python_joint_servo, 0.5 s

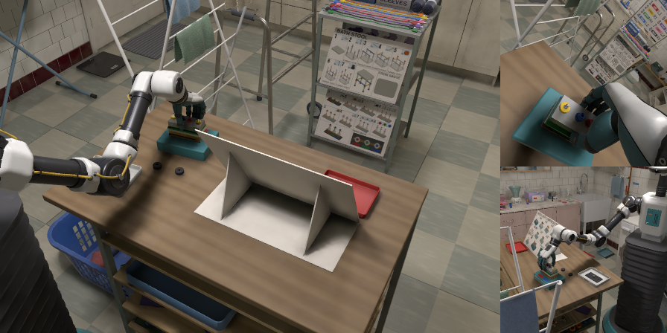R joints 40 23 77 16 -79 6, 610 -421 100, 0 0 -100, 98 -22 -1, 42, tips 15 18 125, 21 74 125, 4 75 125, -13 75 122, -28 71 109. Torso joints 360. Base. Camera -614 -804 993, 75 11 -65, 14 -99 -1
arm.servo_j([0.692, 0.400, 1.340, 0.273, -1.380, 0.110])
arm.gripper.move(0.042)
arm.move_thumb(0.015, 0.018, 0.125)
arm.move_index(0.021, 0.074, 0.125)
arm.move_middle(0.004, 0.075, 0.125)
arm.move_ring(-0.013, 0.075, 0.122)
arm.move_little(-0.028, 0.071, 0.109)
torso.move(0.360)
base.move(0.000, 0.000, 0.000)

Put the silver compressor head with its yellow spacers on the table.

arm.servo_j([0.765, 0.403, 1.393, 0.268, -1.501, 0.115])
arm.gripper.move(0.026)
arm.move_thumb(0.016, 0.034, 0.122)
arm.move_index(0.020, 0.065, 0.124)
arm.move_middle(0.004, 0.072, 0.124)
arm.move_ring(-0.013, 0.072, 0.121)
